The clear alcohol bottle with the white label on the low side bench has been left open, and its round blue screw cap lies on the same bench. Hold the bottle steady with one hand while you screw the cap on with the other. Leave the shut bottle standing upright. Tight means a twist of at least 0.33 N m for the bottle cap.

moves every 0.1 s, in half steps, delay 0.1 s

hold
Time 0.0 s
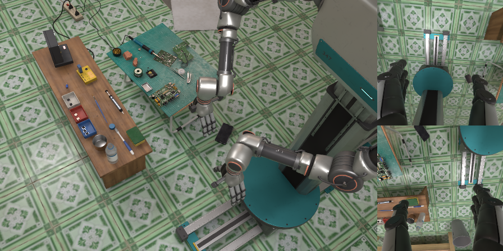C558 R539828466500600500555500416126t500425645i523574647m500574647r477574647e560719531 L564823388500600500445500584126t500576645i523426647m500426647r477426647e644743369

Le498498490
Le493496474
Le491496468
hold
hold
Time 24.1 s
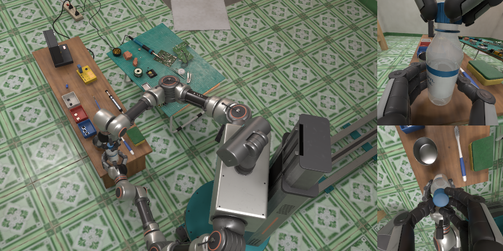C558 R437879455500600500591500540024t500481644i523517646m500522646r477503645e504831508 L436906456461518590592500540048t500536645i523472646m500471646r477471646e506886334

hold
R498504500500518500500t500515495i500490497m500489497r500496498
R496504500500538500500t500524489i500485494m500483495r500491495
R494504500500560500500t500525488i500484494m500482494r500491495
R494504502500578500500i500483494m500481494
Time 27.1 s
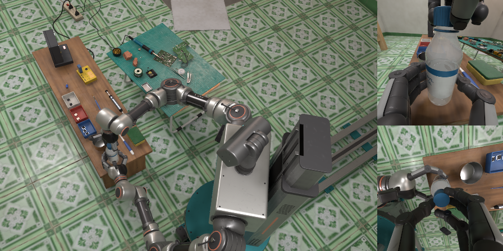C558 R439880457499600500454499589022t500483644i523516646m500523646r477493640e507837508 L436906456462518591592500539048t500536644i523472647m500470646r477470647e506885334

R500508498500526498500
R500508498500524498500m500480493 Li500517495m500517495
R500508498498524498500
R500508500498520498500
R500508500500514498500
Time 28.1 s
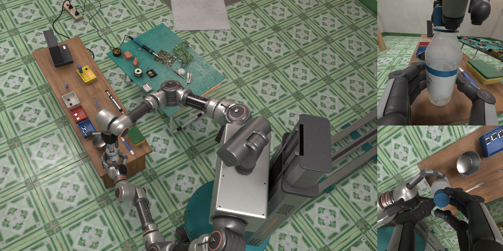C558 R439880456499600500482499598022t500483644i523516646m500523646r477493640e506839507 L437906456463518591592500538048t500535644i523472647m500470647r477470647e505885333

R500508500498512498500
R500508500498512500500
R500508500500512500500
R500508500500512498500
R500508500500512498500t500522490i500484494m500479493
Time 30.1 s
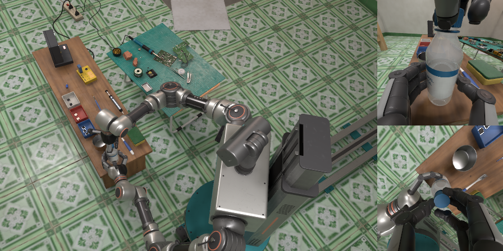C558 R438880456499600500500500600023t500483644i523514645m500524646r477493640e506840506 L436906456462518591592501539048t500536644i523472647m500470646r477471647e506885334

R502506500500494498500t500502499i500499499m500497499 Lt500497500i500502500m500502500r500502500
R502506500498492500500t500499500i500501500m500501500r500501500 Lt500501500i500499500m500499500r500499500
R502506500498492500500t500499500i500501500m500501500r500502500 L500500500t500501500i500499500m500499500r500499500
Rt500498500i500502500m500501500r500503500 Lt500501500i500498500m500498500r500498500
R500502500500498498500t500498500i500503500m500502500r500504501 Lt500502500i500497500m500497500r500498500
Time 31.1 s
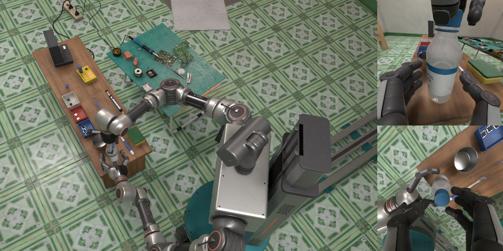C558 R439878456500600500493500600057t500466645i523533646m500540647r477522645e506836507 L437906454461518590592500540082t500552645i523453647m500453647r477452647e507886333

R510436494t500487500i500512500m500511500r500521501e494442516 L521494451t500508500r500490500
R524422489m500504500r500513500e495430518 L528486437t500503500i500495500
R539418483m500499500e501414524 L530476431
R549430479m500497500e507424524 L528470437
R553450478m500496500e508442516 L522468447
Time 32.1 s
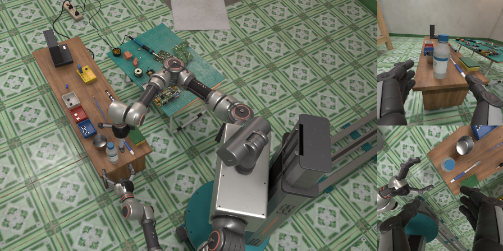C558 R455853448499600500493500600081t500450645i523547647m500549647r477547647e506810516 L447896431461518590592500540104t500562645i523440647m500440647r477440647e511886304

hold
hold
hold
hold
hold
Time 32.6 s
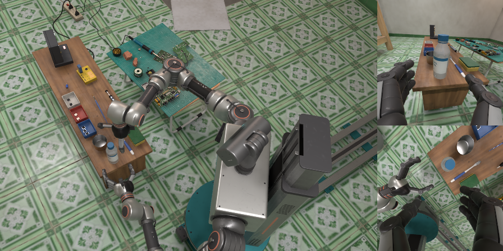C558 R455853448500600500493500600081t500450645i523547647m500549647r477547647e506810515 L447896431461518590592500540104t500562645i523440647m500440647r477440647e511886304

hold
hold
hold
hold
hold
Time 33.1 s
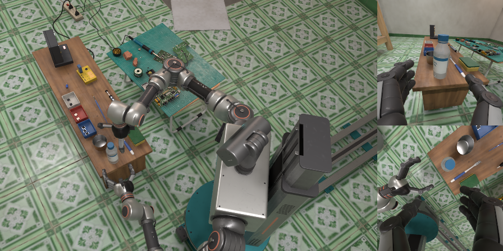C558 R455853448500600500493500600081t500450645i523547647m500549647r477547647e506810515 L447896431461518590592500540104t500562645i523440647m500440647r477440647e511886304

done
